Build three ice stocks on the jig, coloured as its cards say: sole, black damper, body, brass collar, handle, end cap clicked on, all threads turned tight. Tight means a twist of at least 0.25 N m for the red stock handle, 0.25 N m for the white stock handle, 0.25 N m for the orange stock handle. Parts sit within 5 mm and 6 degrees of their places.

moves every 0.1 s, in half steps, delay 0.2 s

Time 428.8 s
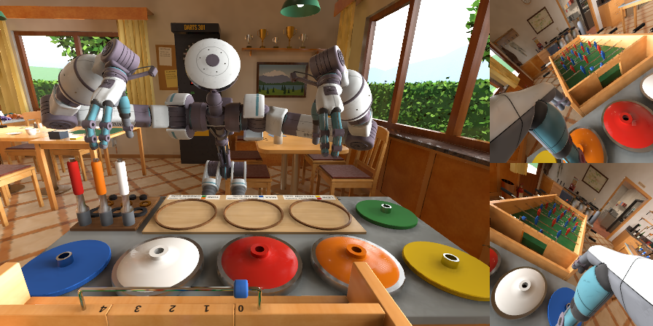C517 R405531414500600500493500400119t521486652i530630654m506630655e312521488 L551534409499600500507500600119t522514652i530370654m506370654e625543500

hold
R500494500 L500494500
R501482502e505504493 L500482500e493500492
R501466502e510498490 L501466502e489492488
R501452502e511482491 L501452502e489478488
R500444500498500501500e511472491 L499444503500500500500e486472483
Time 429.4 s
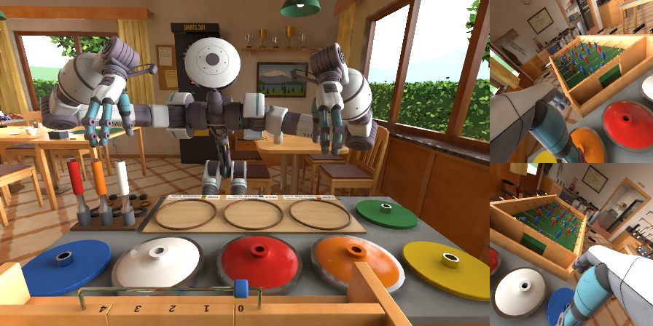C517 R405528414500600500493500400119t521486652i530630654m506630655e313521487 L552530409499600499507501600119t522514652i530370654m506370654e623543499

R500438500e511466491 L498438501e485468481
R500444500e509464495 L499442498e487466485
R500452500e508462498 L499450498e491464492
R500454500e506464499 L500456500e493464495
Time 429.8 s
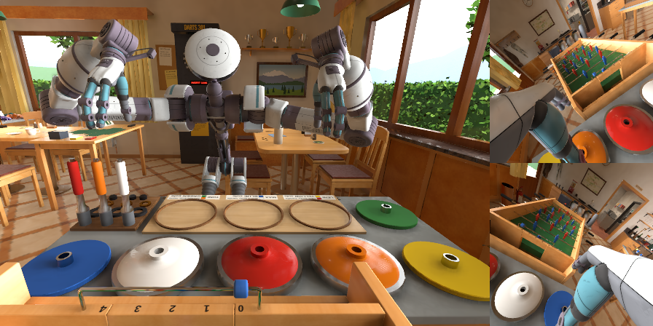C517 R405516414500600499493499400119t521486652i530630654m506630655e315514486 L552518410499600499507501600119t522514652i530370654m506370654e621536495

R500454500e506464499 L500456500e493466495
R500456500e504464500 L500456500e493466495
R499462498e505466502 L499460498e493470495
R499474498502500499500e502472503 L499474498e494474501
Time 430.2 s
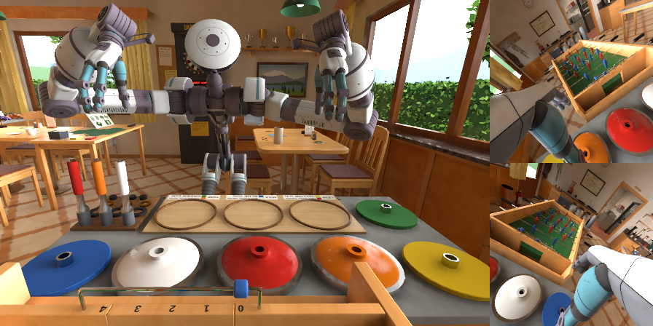C517 R405506414500600499493499400119t521486652i530630654m506630655e316507485 L551509410499600499507501600119t522514652i530370654m506370654e619529494

R499490498e501488502 Le495488503
hold
hold
L502498499
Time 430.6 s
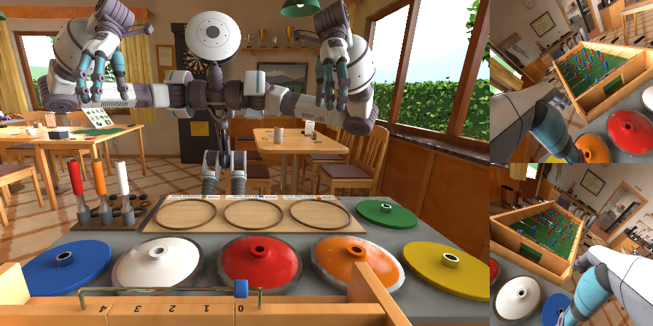C517 R405503414500600500493500400119t521486652i530630654m506630655e317504486 L551506410499600499507501600119t522514652i530370654m506370654e618526495

hold
R500498500 L500498500
B494498502
B481494506
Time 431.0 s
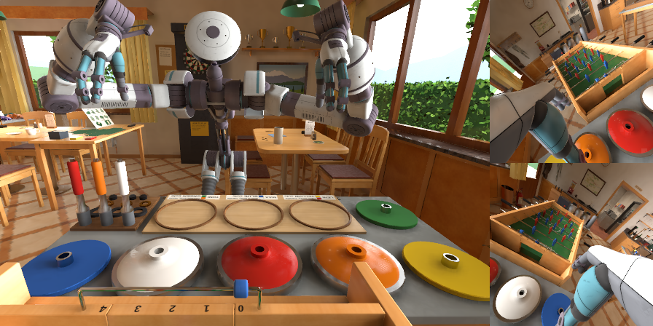C517 R405503414500600500493500400119t521486652i530630654m506630655e317504486 L552506409499600499507501600119t522514652i530370654m506370654e618526494

B465489512
B452485516
B446483518
B446483518
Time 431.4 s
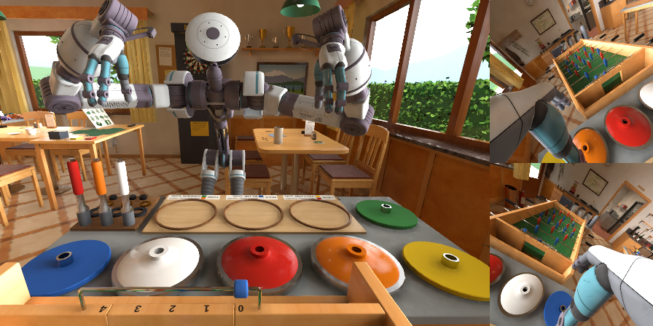C517 R407504423500600501496501400119t521486652i530630654m506630655e317504494 L553507423499600500504500600119t522514652i530370654m506370654e617526511

B453485516
B465489512
B481494506
hold
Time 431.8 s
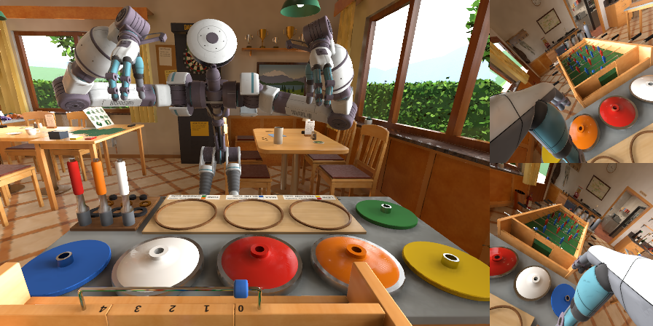C517 R409502443500600499500499400119t521486652i530630654m506630655e315504507 L555505449499600499499501600119t522514652i530370654m506370654e615526538

hold
hold
hold
hold
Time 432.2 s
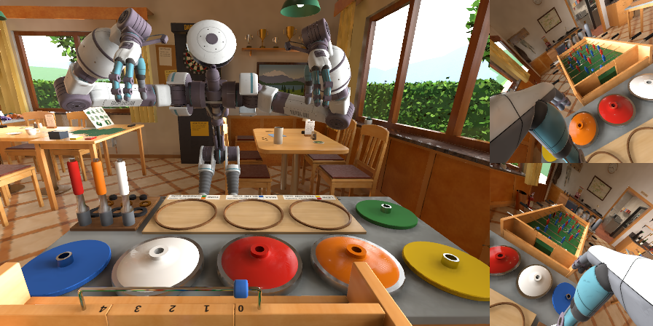C517 R409503442500600500501500400119t521486652i530630654m506630655e315504508 L555506449499600499499501600119t522514652i530370654m506370654e615526539

hold
hold
hold
hold
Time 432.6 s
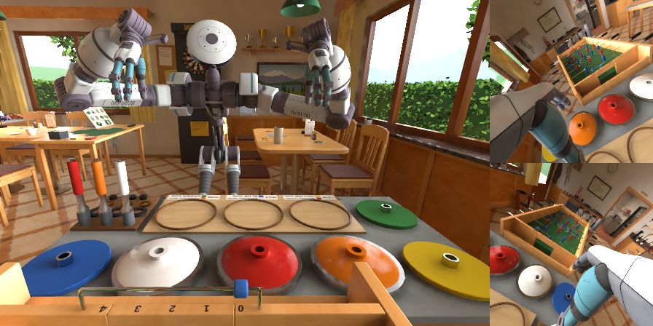C517 R409503443500600500501500400119t521486652i530630654m506630655e315504508 L555505450499600499499501600119t522514652i530370654m506370654e615526539

hold
R490504506500504500500t500502501i500498501m500498500 L507506496t500498501i500502501m500502500e509488516
R477510513500510500500t500505501i500495501m500494500e479488523 L517516490500498500500t500495501i500505501m500506500e517478530
R461518520500518500500t500508501i500492501m500491500e463480540 L531530482500494500500t500492501i500508501m500509500e518484536
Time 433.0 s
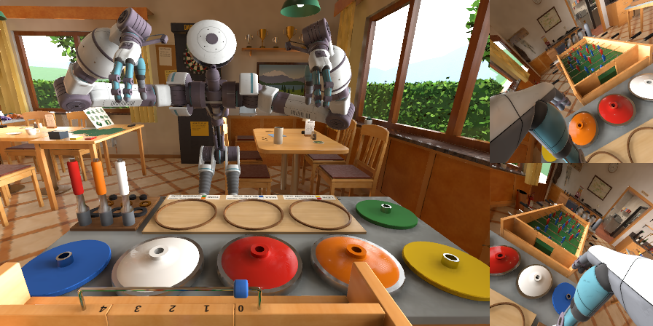C517 R408503443500600500500500400119t521487652i530629654m506630654e315504508 L555506449499600499499501600119t522513652i530371654m506370654e615525540

R449522527500522500500t500509501i500491500m500490500e458488547 L540540477500494500500t500491501i500509500m500510500e515500535
R435530532500524500500t500510500i500491500m500490500e455500558 L553550468500494500500t500490500i500509500m500510500
R424536536500524500500t500510500i500490500m500490500e452512566 L562558463500494500500t499490500i500510500m500510500
R414540539500524500500t500503500i500499500m500499500e448516578 L569566459500492500500t499489500i500510500m500510500
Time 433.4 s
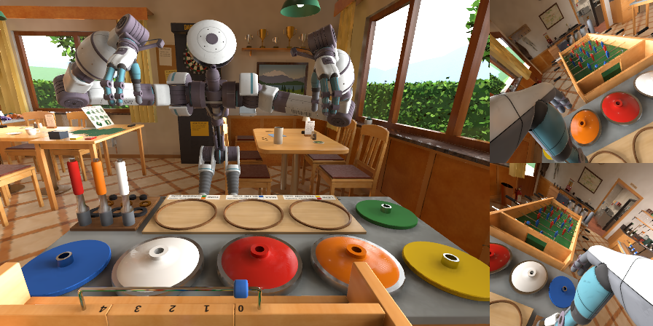C517 R399508448500600500485500401099t522498654i530617655m506618654e307502518 L563514445499600500495500600099t522502653i530383655m506382654e619524547

R410542544500524500500t500511501i500493501m500496500e446512588 L570570458t500489500i500510500m500511500e506522527
R408540545501524502500t500502500i500498500 L572568457497494499500t500489500i500510500m500511500e502522520
R408542545501524502500t500503500m500498500 L574570456499492498500t500490500i500510500m500511500
R410542544502524499500t500511500i500494500m500496500 L574570456499492498500t500492500i500504500m500505500
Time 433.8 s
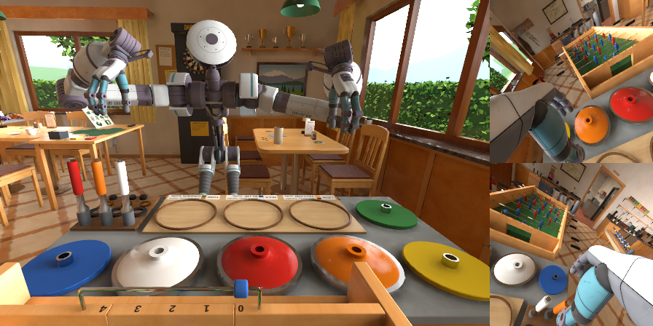C517 R381516457500600499469499405082t522508654i530610655m506612654e296504536 L577527436499600500491500600071t521488653i530396655m506396654e620528553

R410542544502526499500t500499500i500500499m500499500 L573572454499494498500t500498500i500504500m500504500
R408542545501526502500t500496499 L573570454499494498500t500498500
R408544545501524502500 L573570454499492498500t500498500i500504500m500502500
R410542544501524502500i500501500 L571572455499492498500t500500499i500501500
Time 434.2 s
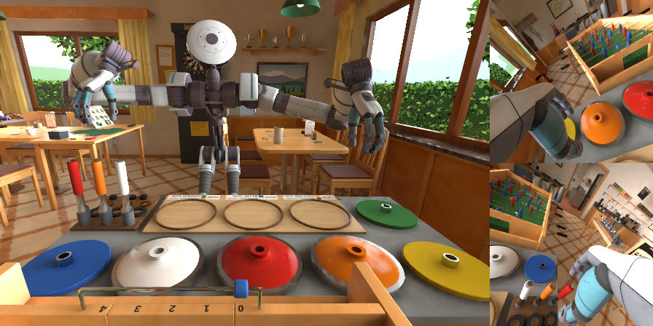C517 R362525466500600500452500412080t522509654i530609654m506610654e287505557 L593542426499600500486500599058t521482653i530403655m506403654e620531554

R410542544500524500500t500499500 L571572455499494498500t500499500
R410542544500524500500 L571570455499494498500
R408542545500524500500 L573570454499494498500
R412540543500524500500 L570570453499492498500
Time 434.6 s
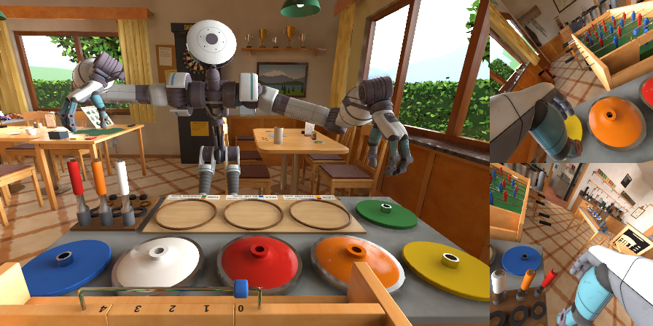C517 R344534475500600500438500421084t521506653i530610654m506610654e283502581 L607556417499600500482500598056t521480653i530404655m506404654e617536551

R417538540501526502500 L571570455499492498500
R429532533501526502500 L570570453499494498500
R444526527500524500500 L572570452499494498500
R460520518500518500500 L572572452499494498500e474514457
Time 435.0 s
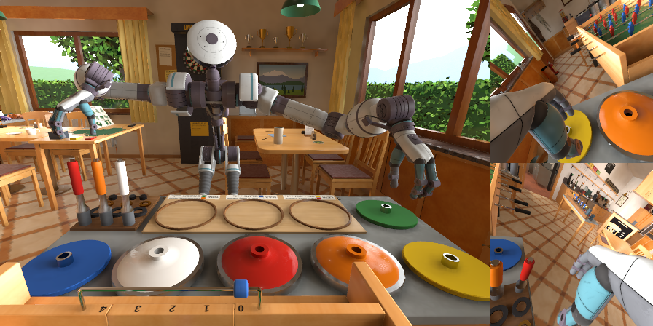C517 R327541484500600500425500434084t521506653i530610654m506610654e284497598 L622570408499600501477499597055t521480653i530404655m506404654e613542545

R473514513501514502500 L570572453498492497500
R488506507501508502500 L570568453498492497500
L568570454499494498500
L561566458499494498500
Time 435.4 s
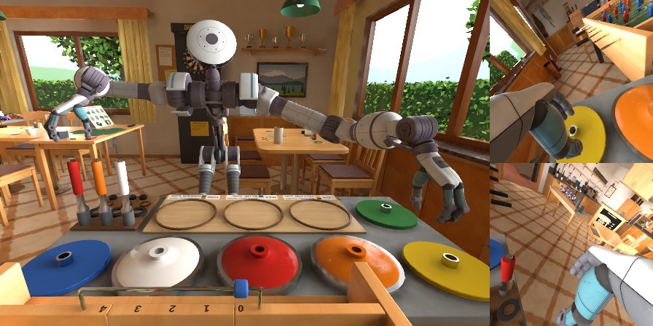C517 R321544487500600500419500442084t521506653i530610654m506610654e284495602 L637585399499600501472499596055t521480653i530404655m506404654e607544534

L553562463498494497500
L540550473498494497500
L526536481499494498500
L512524489499494498500
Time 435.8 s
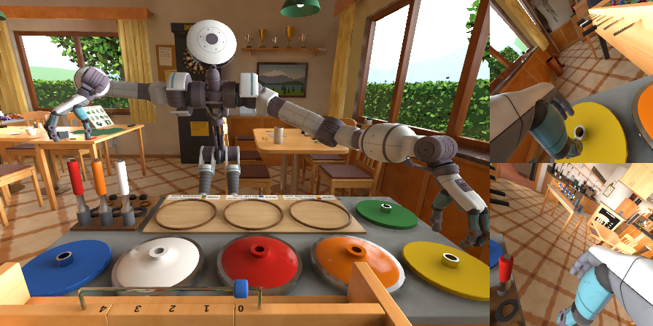C517 R321544487500600500419500442084t521506653i530610654m506610654e284495602 L648598392499600501469499595055t521480653i530404655m506404654e598544521

L503514494
L501508497499498498500
L499502498
hold
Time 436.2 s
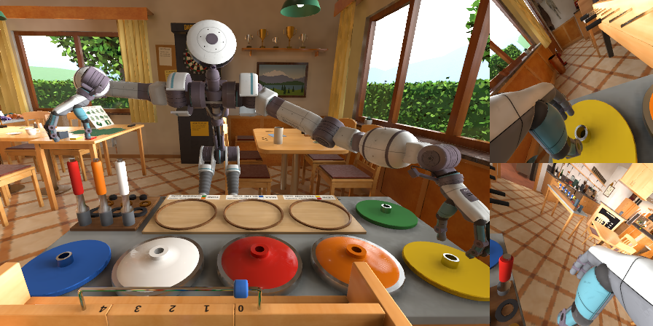C517 R321544487500600500419500442084t521506653i530610654m506610654e284495602 L650602391500600500466500594055t521480653i530404655m506404654e596544518

hold
hold
L498512501
L497528499
L497546499
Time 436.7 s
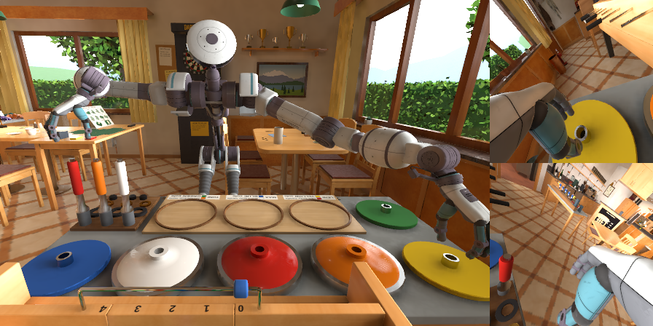C517 R321544487500600500419500442084t521506653i530610654m506610654e284495602 L650602391500600500466500594055t521480653i530404655m506404654e596545518

L499552498
L500546500
L498532501t500498500i500502500m500502500
L501518502t500495500i500506500m500505500
